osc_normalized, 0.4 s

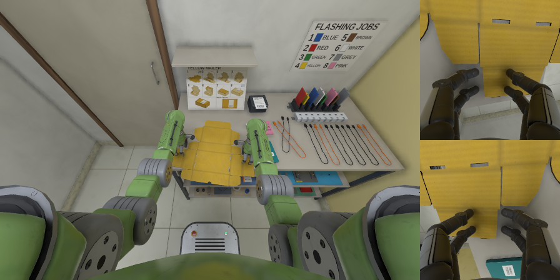R 515 -216 16, -11 2 -99, 98 -14 -11, 48, tips 18 -36 146, 18 28 145, -18 29 145, -18 -36 147. L 571 175 16, -12 2 -99, -98 14 12, 47, tips 18 36 147, 18 -27 145, -18 -28 145, -18 36 147. Base. Head 0 56. Camera 108 -1 812, 56 0 -83, 0 -100 0

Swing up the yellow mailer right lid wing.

[-0.013, 0.001, 0.008, -0.001, -0.005, 0.000, 0.05, 0.000, 0.000, 0.000, 0.000, 0.032, 0.005, 0.000, 0.031, 0.005, 0.000, 0.000, 0.000, -0.015, 0.002, 0.009, -0.001, -0.005, 0.000, 0.06, 0.000, 0.000, 0.000, 0.000, -0.029, 0.004, 0.000, -0.032, 0.004, 0.000, 0.000, 0.000, 0.001, 0.001, 0.000, 0.000, 0.000]
